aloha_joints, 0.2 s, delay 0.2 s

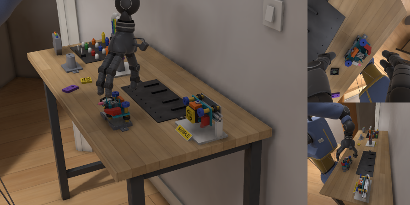R joints 141 24 -129 113 -74 45 -62, 629 -172 117, -19 -16 -97, -68 -69 25, 133, tips 0 -79 177, 15 76 178, -15 76 178. Torso joints 405. Base. Camera 450 -1667 759, 17 89 -42, 98 -21 -5
[2.459, 0.421, -2.251, 1.969, -1.297, 0.789, -1.084, 0.87, 0.000, -0.079, 0.177, 0.015, 0.076, 0.178, -0.015, 0.076, 0.178, 0.405, 0.000, 0.000, 0.000]

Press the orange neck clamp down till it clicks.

[2.464, 0.484, -2.206, 2.031, -1.280, 0.740, -0.878, 0.68, 0.000, -0.068, 0.176, 0.015, 0.057, 0.178, -0.015, 0.057, 0.178, 0.405, 0.000, 0.000, 0.000]
